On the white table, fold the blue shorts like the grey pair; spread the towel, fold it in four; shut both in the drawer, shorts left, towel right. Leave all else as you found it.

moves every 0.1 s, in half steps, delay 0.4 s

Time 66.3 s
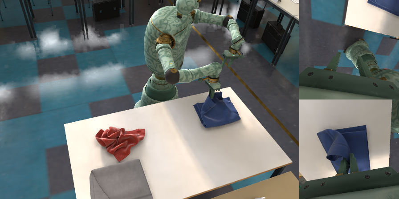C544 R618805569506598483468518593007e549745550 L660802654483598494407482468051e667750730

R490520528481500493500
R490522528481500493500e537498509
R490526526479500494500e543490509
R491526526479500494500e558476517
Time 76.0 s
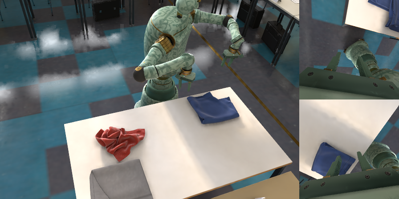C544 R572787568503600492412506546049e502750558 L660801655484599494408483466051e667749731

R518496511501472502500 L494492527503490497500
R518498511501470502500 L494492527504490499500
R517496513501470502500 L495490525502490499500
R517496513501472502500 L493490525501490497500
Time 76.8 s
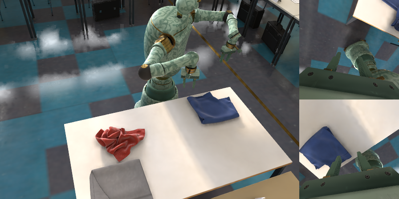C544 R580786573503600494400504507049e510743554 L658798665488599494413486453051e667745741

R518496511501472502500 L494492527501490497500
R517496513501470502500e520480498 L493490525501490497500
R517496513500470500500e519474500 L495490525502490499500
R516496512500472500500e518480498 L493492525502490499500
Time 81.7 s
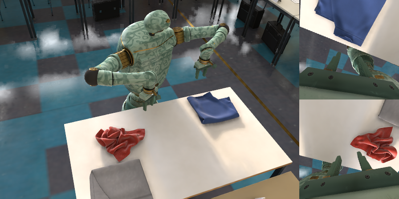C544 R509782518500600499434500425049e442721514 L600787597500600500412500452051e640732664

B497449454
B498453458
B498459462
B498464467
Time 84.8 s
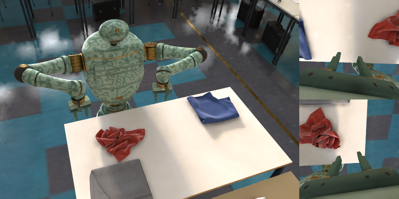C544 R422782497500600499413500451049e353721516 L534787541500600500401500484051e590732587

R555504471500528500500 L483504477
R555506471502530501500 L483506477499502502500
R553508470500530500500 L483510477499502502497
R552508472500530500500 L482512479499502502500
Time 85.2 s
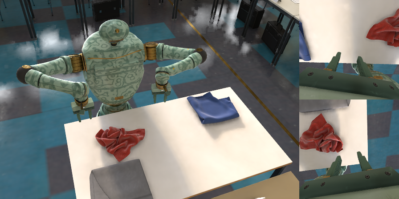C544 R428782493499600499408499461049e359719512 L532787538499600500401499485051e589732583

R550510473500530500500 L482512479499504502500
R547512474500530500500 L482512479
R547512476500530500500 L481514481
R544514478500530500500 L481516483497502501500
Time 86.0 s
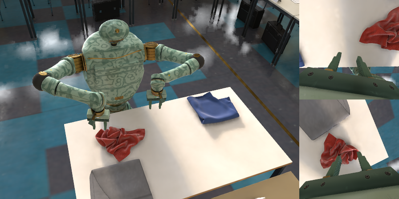C544 R450786481497600501400497503049e383720500 L525792529498600500401498488048e584734572

R533520484500530500500 L484522486
R533520486500530500500 L484524486499502502500
R530522487500530500497 L484524486499502502500
R527524489500530500500 L483524488499502502500
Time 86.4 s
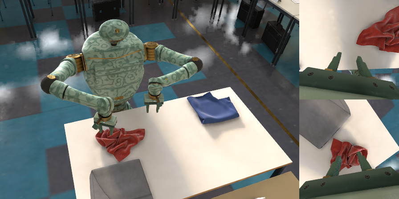C544 R459790476496600502403496525049e393722497 L521796525496600500401496490048e582737567

R526524488499530502500 L483526488499502502500
R524524492499530502500 L483526488499502502500
R524526494500530500500 L483526488497502501500
R521528495500524500500 L484528490497502501500
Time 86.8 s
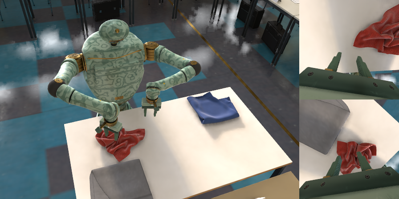C544 R465794473496600503411495546046e401726495 L517802522495600500400495492048e579741563

R519532494500518500500 L484532492499502502500
R517542495 L484536492
R514550496 L484542492
R513560498498500499500 L486548493
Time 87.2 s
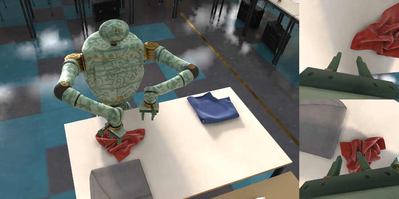C544 R471800471495600504424494564046e408730494 L514807519494600500400494493048e576745560

R513566498 L486552493
R511566498 L487548495
R509558499 L489542496
R504544499 L492534497
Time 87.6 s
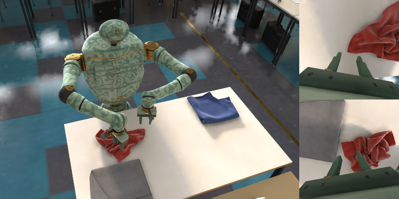C544 R474809469495600505429493570046e412736494 L511815517494600500400494494048e574750557

R502530501 L494524500
R501516503 L496510501
L498502499
hold
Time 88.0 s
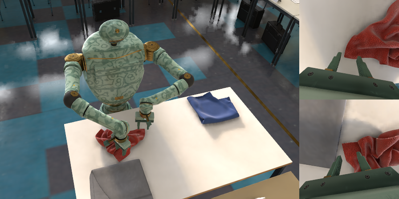C544 R477822469495600505429493570046e416745494 L508825516494600500400494494048e571757555

hold
hold
hold
R498498499
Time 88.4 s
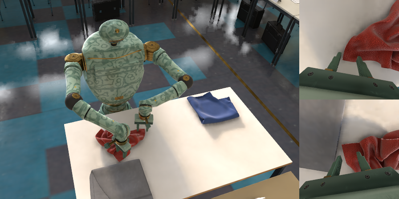C544 R477827469496600504429494570046e417747494 L507829515494600500400494494048e569759555

L497498501
R498498499
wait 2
R500498500
R500502500 L502502501
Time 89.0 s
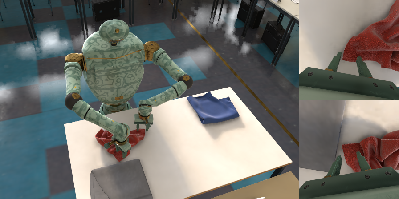C544 R477827469496600504429494570046e417747494 L507829515494600500400494494048e569759555

R499508502 L502506501
R499514502 L502510501
R499516502 L501510503
R502516501 L501510503
R502514501 L502510501
R499514502 L502510501
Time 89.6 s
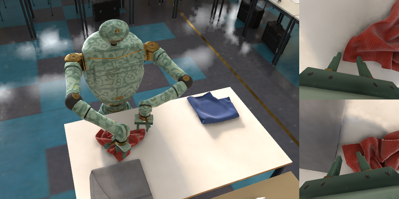C544 R477828469496600504429494570046e417748494 L507830515494600500400494494048e569759555

R499516502 L502510501
R499514502 L499508502
R499510502 L499506502
R500506500 L499506502
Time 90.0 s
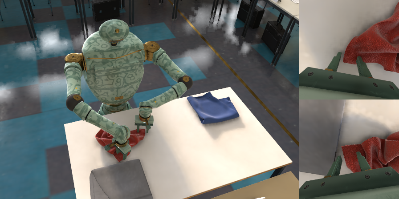C544 R477831469496600504429494570046e418750495 L508832515494600500400494494048e569761555

R500504500
R501504503
R499506502
R500506500
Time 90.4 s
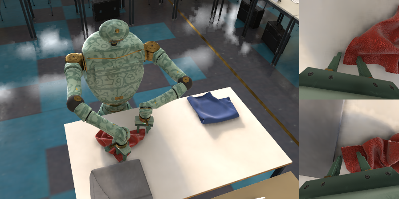C544 R477834469496600504429494570046e419752495 L508834515494600500400494494048e569762556

R500506500
hold
hold
L500506500
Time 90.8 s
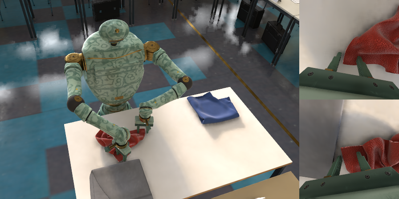C544 R477835469496600504429494570046e419753495 L508834515494600499400494494047e569762556

hold
R499504502502500501496 L499504502500502500494
R497506503 L497504501
R497506503502502501493 L496504501501500503495
R494506504504502501500 L496504501
R496504505503500503493 L496504501499500502494
R494506504 L496504501499500502500
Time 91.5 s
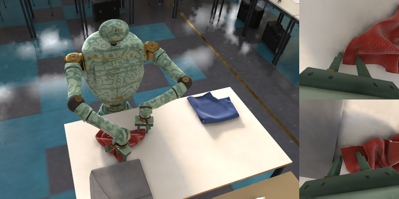C544 R477835469495600505429493570042e419753495 L508834515494600499400494495042e569762556

R494506504501500503497 L496504501501500504497
R494506504503500503500 L494504500
R494506504503500503495 L494506500499500502495
R494506506504500501500 L492504499499500504500
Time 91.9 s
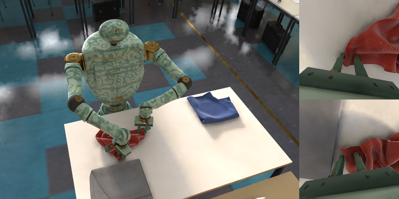C544 R477835469494600506430491571031e420753495 L507834515492600499400492495031e569763556

R494506506504500501496 L494504500501500504496
R494506506503500503500 L494504500
R494506504503500503495 L494504500501500503495
R492506506505500504500 L491506501499500504500
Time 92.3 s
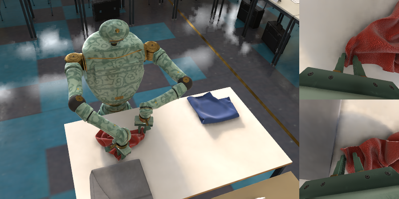C544 R476835470492599507430490570024e420753495 L506834515490599499401490494024e570763556

R494506504503500503496 L493504502499500504496
R494506506503502503500 L493504502
R494506504503500503496 L494504500501500503497
R494506504503500503500 L494506500501500504500
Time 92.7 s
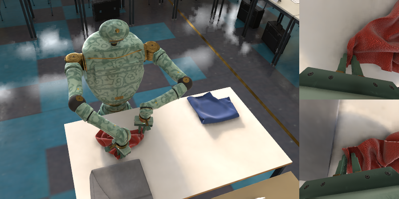C544 R476835470491599509430488570015e420752495 L505834515488599499401488494015e570763556

R494506504503500503497 L496506501501500504496
R494504504 L496504501
R494506504 L494506500499500502500
R494506504503500503500 L494506500499500502500
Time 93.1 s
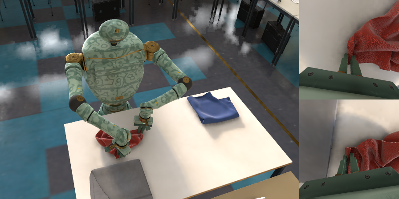C544 R475834471489599511430485570008e421752496 L504834515485599499401485494010e570764557

R496506505 L496504501499500502500
R497506503502500501490 L497504501
hold
hold
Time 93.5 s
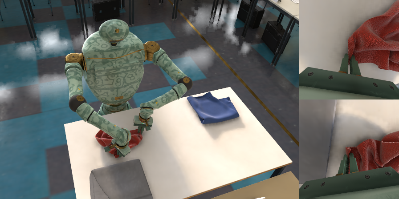C544 R474834472488599512430483570006e421752496 L503833515483599499402483494007e570765557

L499506502
hold
R499504502
hold
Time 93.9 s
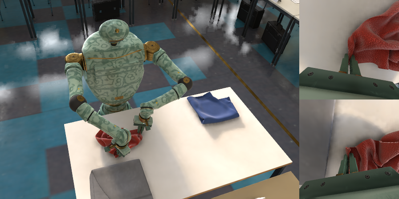C544 R474834472487598513431482570005e422752496 L503833515482598498402482494007e570765558

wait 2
L499504502
R497496501 L499496502
R497484501498500499500 L499486502501502498500
R499466504499502497500 L500470500501504496490
R498452506497502497500 L500456500499506496500
R496440505495504496500 L499446502499510496500
R497434508495504496500 L501438503498512493500
R495432509494506494500 L504434501497518490500
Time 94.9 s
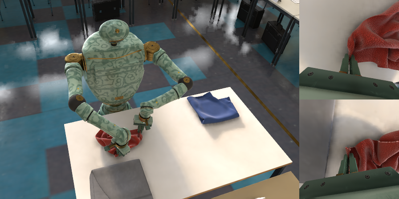C544 R474832472488598513431482570004e421751495 L503832515483599499402483495005e570764557

R492432510491508495500 L506434500497522490500
R490432511491508495500 L506434500497524490500
R489432513491508495500 L509434499495524490500
R487432512490510492500 L511434500495524490500
